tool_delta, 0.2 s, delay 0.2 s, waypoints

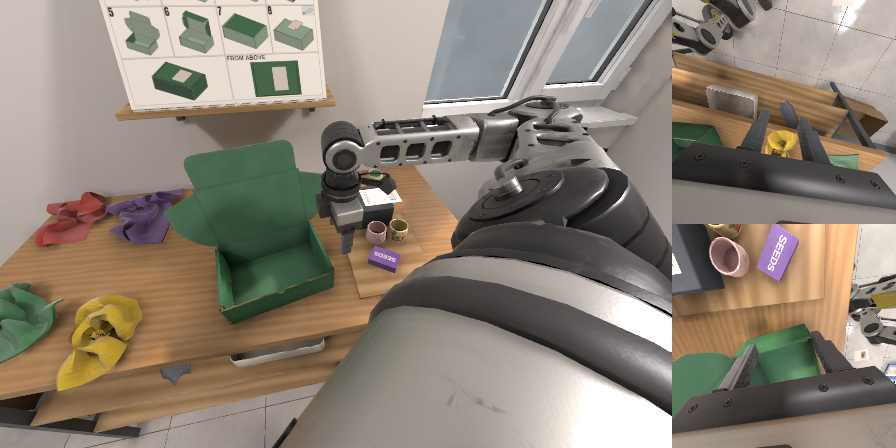R 9 378 349, 0 100 7, 29 7 -95, 74. L -427 362 -72, 5 98 21, -98 9 -16, 40. Base. Head -49 45. Camera 532, 0 71 71, 100 0 0

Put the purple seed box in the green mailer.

R603508533493500571500 L501500500500501501500 B500500500 E501500
